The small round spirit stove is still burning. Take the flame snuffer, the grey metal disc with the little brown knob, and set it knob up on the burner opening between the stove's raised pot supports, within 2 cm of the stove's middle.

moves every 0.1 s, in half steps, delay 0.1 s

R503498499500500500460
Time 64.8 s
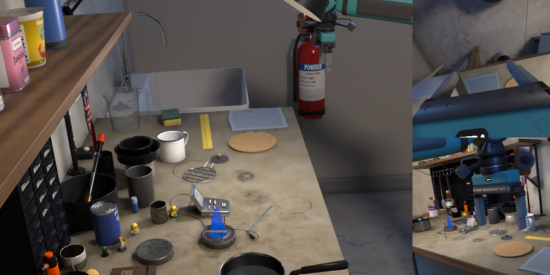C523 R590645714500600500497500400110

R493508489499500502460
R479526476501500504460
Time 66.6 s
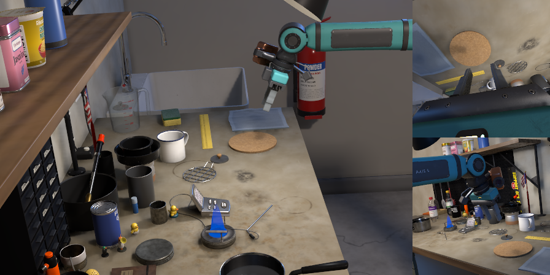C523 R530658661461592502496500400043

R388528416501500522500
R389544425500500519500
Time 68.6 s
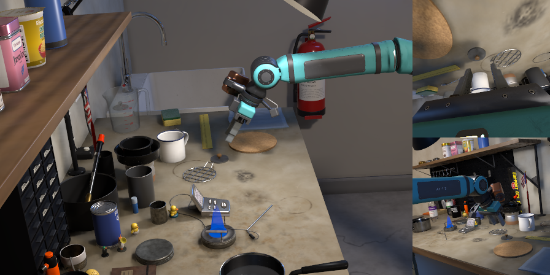C523 R502673644449586502496500400043

hold
R500500500
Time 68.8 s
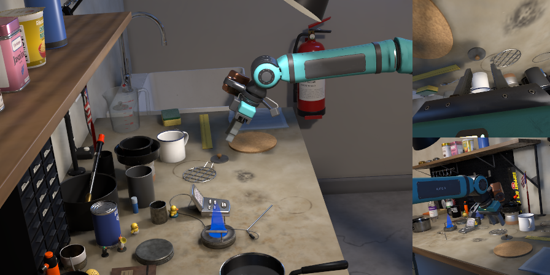C523 R502673644449586502496500400043

R492518506
R481538510502502501500
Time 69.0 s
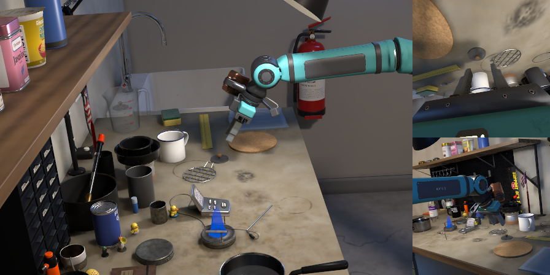C523 R502673644449586502496500400043

R469560516
R462570516
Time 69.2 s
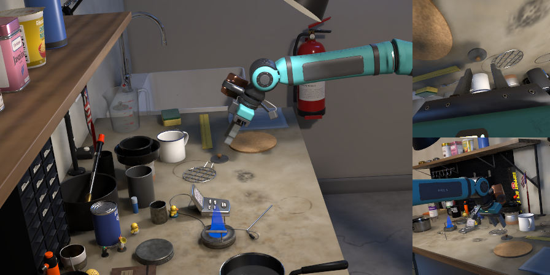C523 R500676645449586502496500400043

R466566513
R471556509
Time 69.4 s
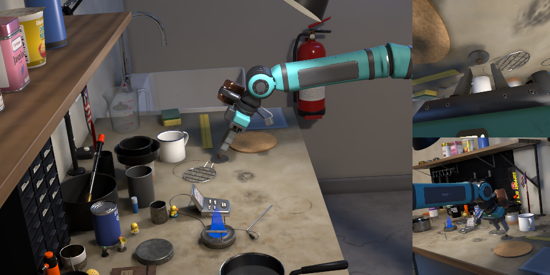C523 R497682646449586503495500400043

R481538506
R489522502
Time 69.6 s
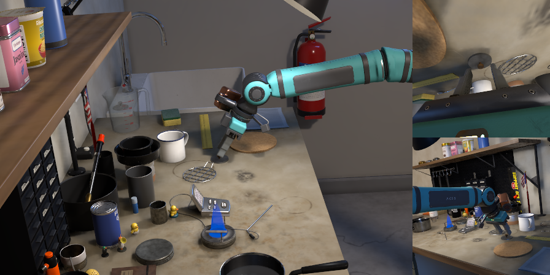C523 R494687647449586503495500400043

hold
R498504499
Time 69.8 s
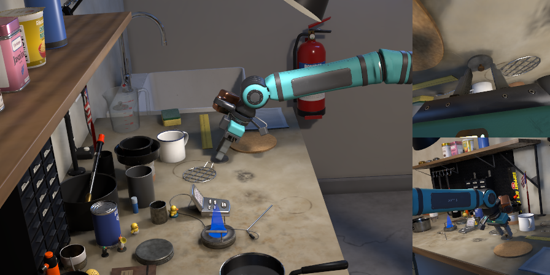C523 R493689647449586503495500400043

hold
hold
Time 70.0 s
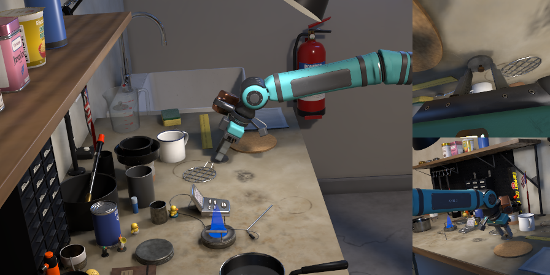C523 R493689647449586503495500400043

hold
R502496501500500500460
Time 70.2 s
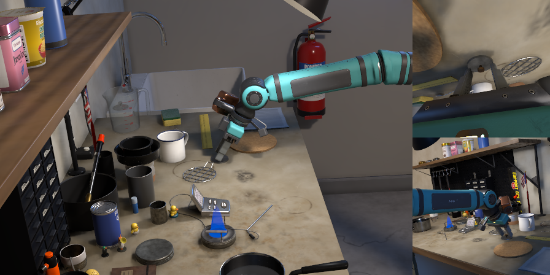C523 R493690647449586503495500400043

R502496501500500500460
R502496501500500500470
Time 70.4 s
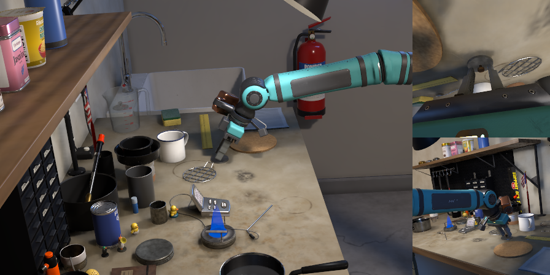C523 R493690647449586503495500400020

hold
R503492499
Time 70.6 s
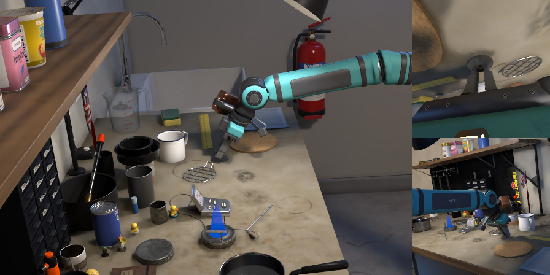C523 R493689647449586503495500400014

R503476499
R503450499
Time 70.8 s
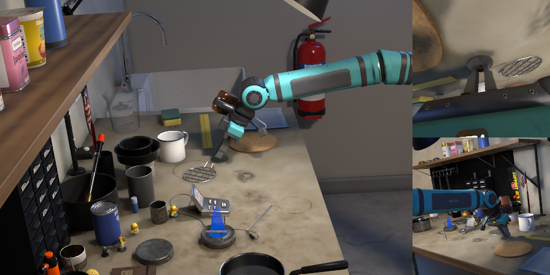C523 R493689647449586503495500400014

R502416494500498500500
R502388484500496500500
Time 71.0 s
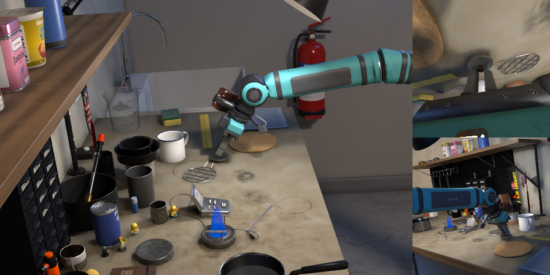C523 R493686647449586503495500400014

R499380460500492500500
R499388432499488502500
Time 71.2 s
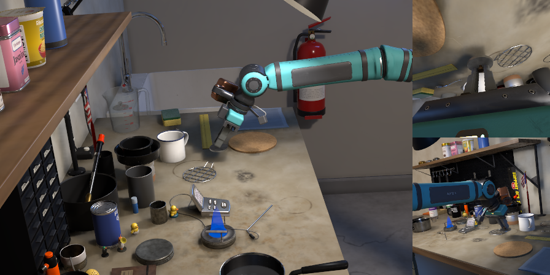C523 R493677646449586502496500400014

R497416401499486502500
R497444378499484502500
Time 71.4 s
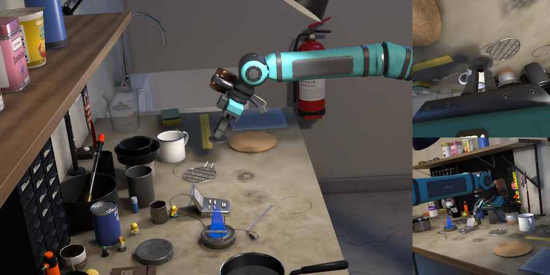C523 R492668640449586501500500400014

R495470365499482502500
R495486358499480502500
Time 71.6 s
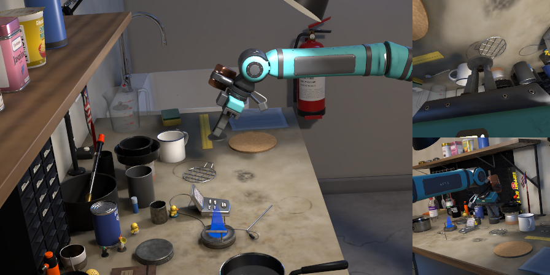C523 R492664631449586498504500400014

R496494356499480502500
R496496356497480501500
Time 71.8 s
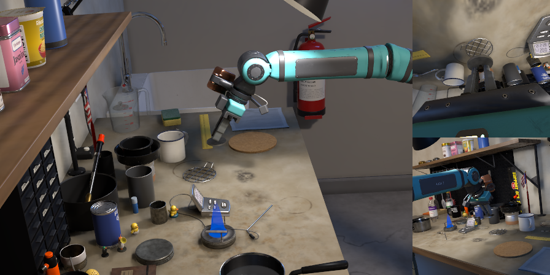C523 R491663619448586496509501400014

R496496356497480501500
R496498356497480501500
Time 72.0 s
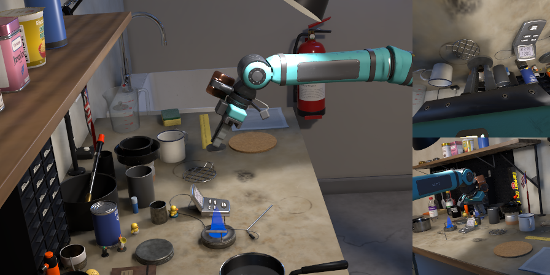C523 R491663608448585493514500401014

R495496358499480502500
R498496357499480502500
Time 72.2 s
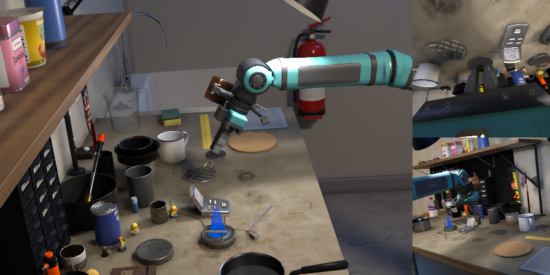C523 R490663596449585490520500402014

R496496356499480502500
R495498358497482501500
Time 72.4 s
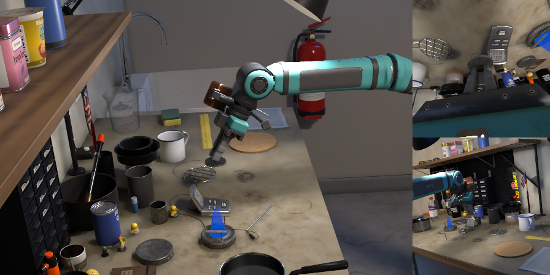C523 R490663585449585487525501403014

R495496358497484501500
R498496361497484501500
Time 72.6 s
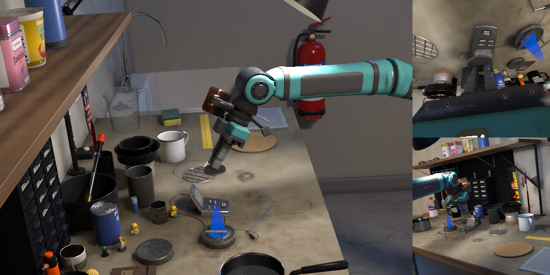C523 R489663574449585484530500405014

R497496376499488502500
R498496393499490502500
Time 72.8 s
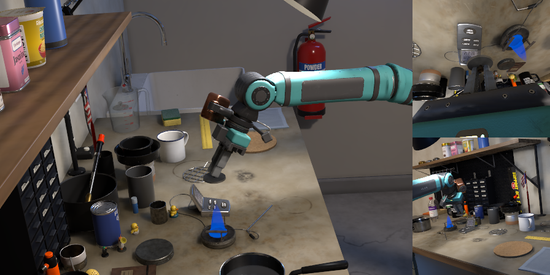C523 R489663562450585482534500406014

R499496419
R500496441
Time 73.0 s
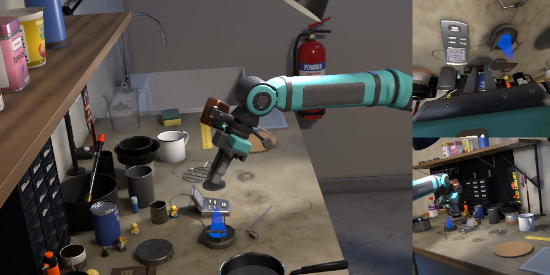C523 R488663554450585481536500407014

R501496462
R501496479
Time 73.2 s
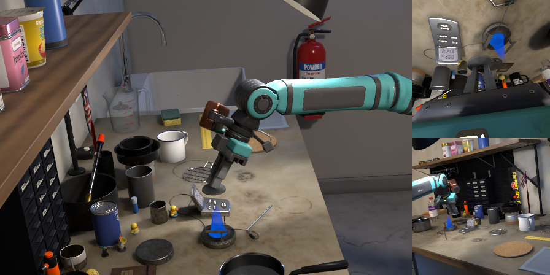C523 R488663549450585481537500407014

hold
hold
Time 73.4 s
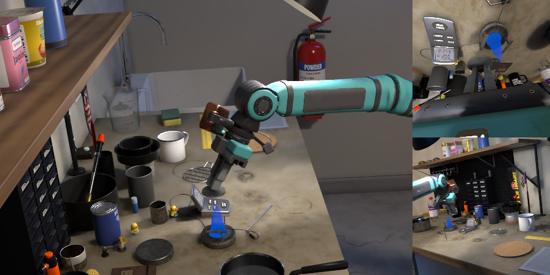C523 R488663547450584480537500407014

hold
hold
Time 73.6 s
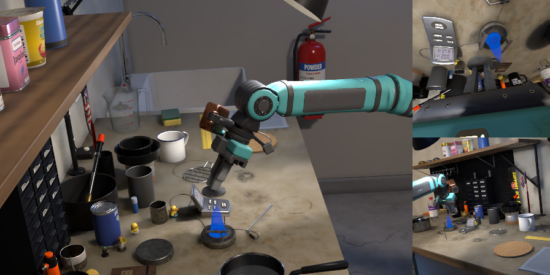C523 R488663547450584480537500407014

hold
hold
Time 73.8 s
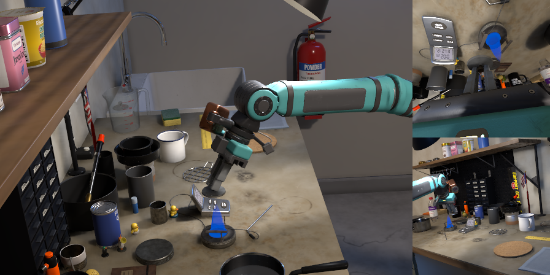C523 R488663547450584480537500407014

hold
R502496505
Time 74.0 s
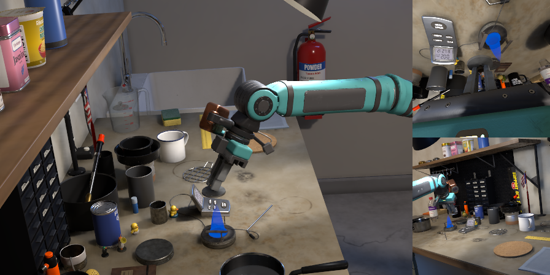C523 R488663547450584480537500407014

hold
hold
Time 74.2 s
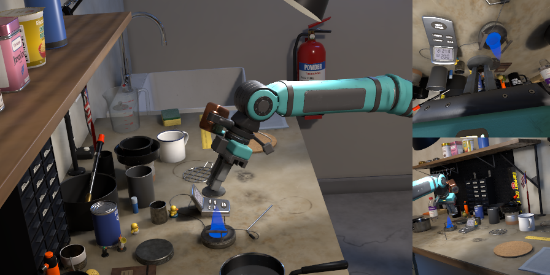C523 R488663547450584480537500407014

hold
hold
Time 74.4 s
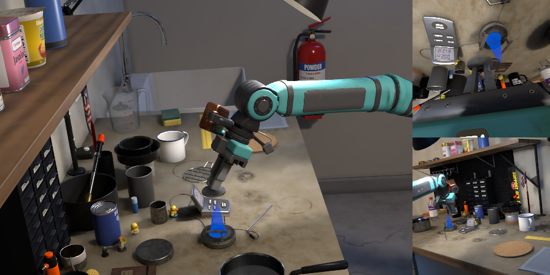C523 R488663547450584480537500407014

hold
hold
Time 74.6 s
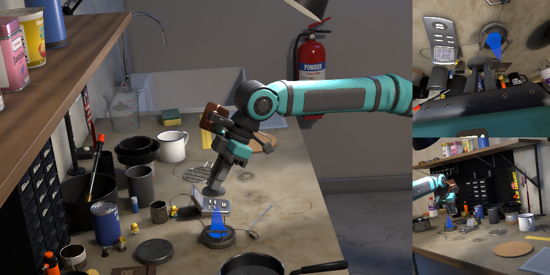C523 R488663547450584480537500407014

hold
R505498480
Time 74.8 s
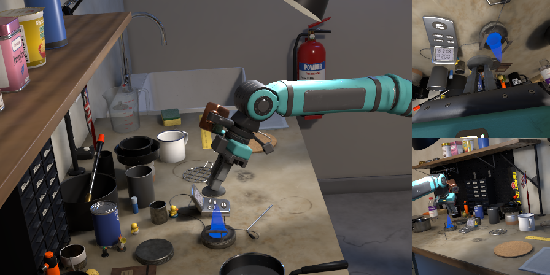C523 R488663547450584480537500407014

R506500460
R508508441
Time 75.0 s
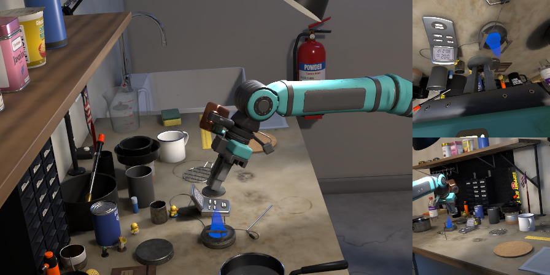C523 R488663546450584480537500407014

R507518437
R507536450
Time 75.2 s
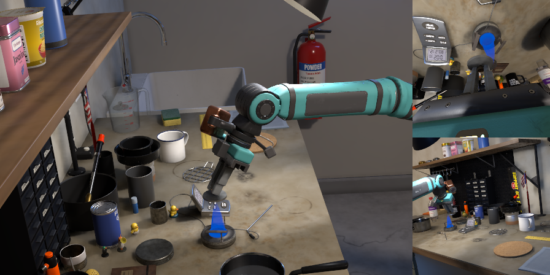C523 R489664541450585481537500407014

R506550464
R505564480
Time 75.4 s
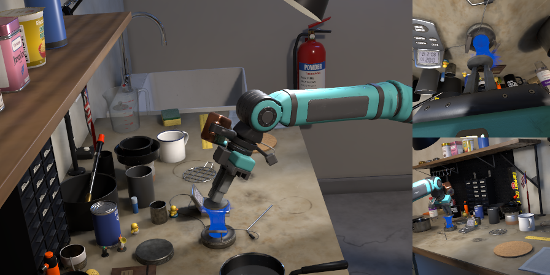C523 R489667537450584481537500407014

R505568493
R502566501
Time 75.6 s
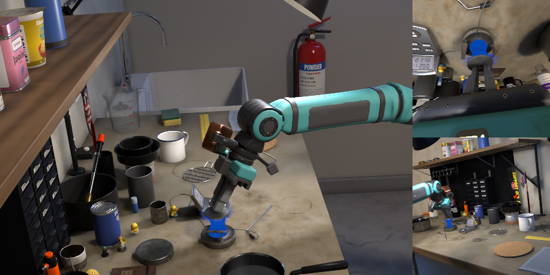C523 R489672535450584480537500407014

R503558503
R501546503
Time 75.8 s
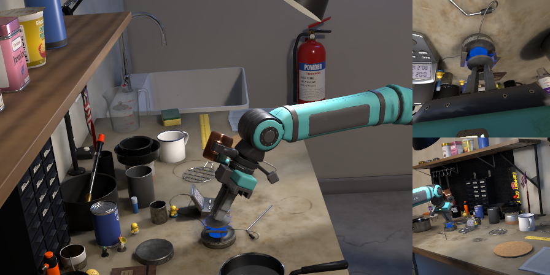C523 R489678535450584480537500407014

R503534503
R502522501
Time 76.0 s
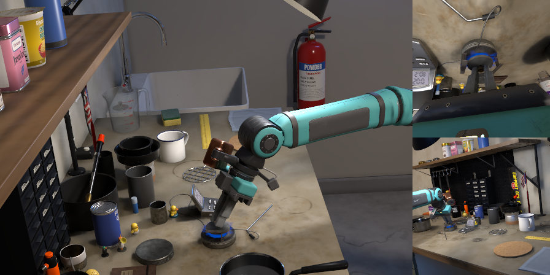C523 R489682535450584480537500407014

hold
R502504501
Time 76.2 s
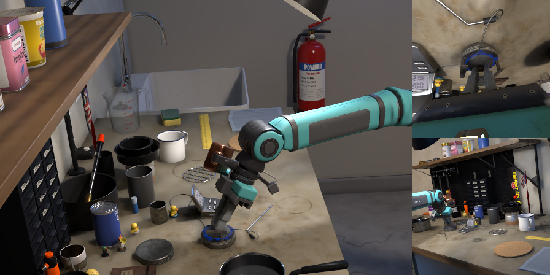C523 R489684535450584480537500407014

hold
hold
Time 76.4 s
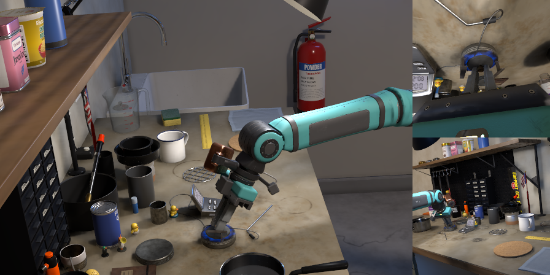C523 R489684535450584480537500407014

hold
R501496503
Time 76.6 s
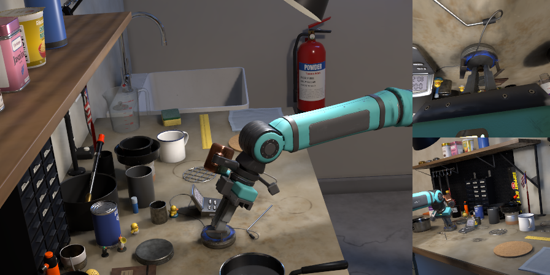C523 R489684535450584480537500407014

hold
hold
